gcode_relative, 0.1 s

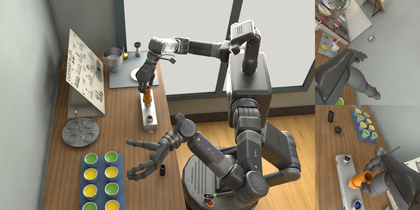R 490 -5 158, 0 0 -100, 50 87 1, 26, tips 14 26 124, 23 67 125, 5 67 125, -10 43 56, -22 42 51. L 476 559 400, 98 19 2, 19 -98 3, 96, tips 15 12 123, 21 -106 124, 4 -106 125, -13 -107 122, -28 -104 102. Base. Camera 342 1149 1302, 6 -68 -73, -99 -10 1

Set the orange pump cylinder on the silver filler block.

T1 G91 G1 X-1.1 Y0.1 Z-4.3 A0.0 B0.0 C0.0 S10.9
